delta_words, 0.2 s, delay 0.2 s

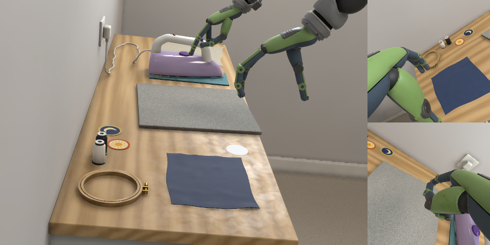R 155 449 1556, 0 100 0, -100 0 -3, 0, tips 38 93 110, 30 122 143, 5 28 76. L 236 374 1037, 0 100 0, 100 0 3, 118, tips 15 27 141, 23 -110 144, 6 -110 144. Camera 1527, 5 41 91, 99 -11 0

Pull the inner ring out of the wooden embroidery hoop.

R left 3 down 2 near 11 ccw 1t497498498i501497501m500502492 L left 8 down 6 near 2 cw 1 close 8t500492502i500509500m500509500
